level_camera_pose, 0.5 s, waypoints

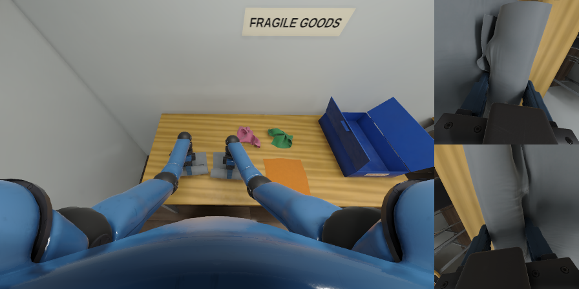R 77 868 328, -4 86 -51, 7 51 85, 55. L -173 867 351, 5 86 -51, 9 -51 -85, 56. Base. Head 0 58. Camera 902, 0 85 53, 100 0 0
R519717332496586449507551585055 L457717338505586449509449415056 B500500500 E500500

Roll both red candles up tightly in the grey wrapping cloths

R519717331496586449507552585067 L457717337505586449509448415067
